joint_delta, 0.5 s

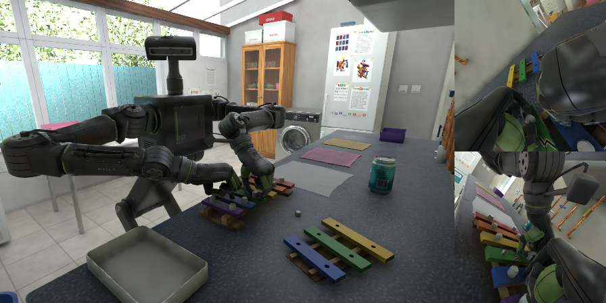R joints 64 78 -72 121 111 -23 -32, 445 -185 52, 29 40 -87, 51 70 49, 0, tips 21 44 80, 17 46 124, 6 44 75, -10 40 66, -22 39 60. L joints 89 0 -89 91 48 -84 82, 489 -130 38, 8 -2 -100, -98 18 -8, 3, tips 18 -33 106, 20 -59 108, 7 -44 71, -10 -40 63, -21 -39 57. Torso joints 365. Base. Camera 813 -672 352, -60 75 -28, 79 62 0

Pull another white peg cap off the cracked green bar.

R492494487494486499500500t500500500i502490495m500500500r500500501l500500500 L507498508497508494493497t501484492i502517490m500500495r500500495l500499496 B500500500
